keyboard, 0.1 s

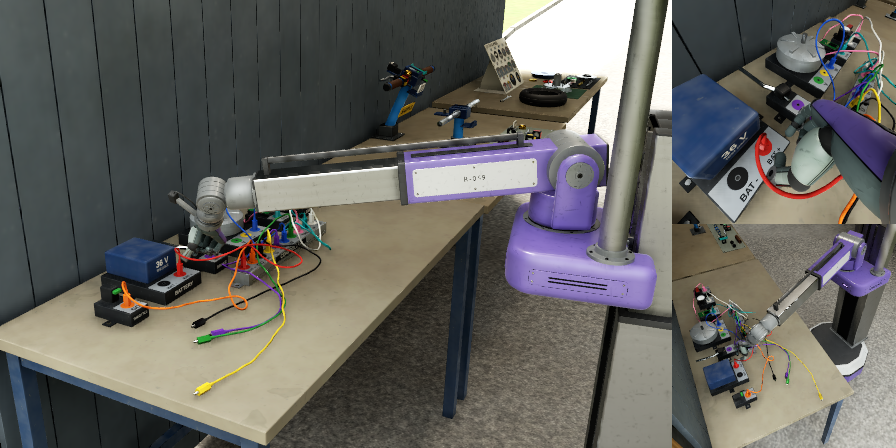R -345 728 1607, -44 89 -10, 21 22 95, 11, tips 18 26 105, 17 69 105, 6 34 82, -8 30 73, -18 31 65. Base. Camera 805, 0 37 93, 100 -1 0

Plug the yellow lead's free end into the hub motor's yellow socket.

> d5 r7 s1 l2 x1 middle 0 0 1 ring -1 1 1 little 0 1 1
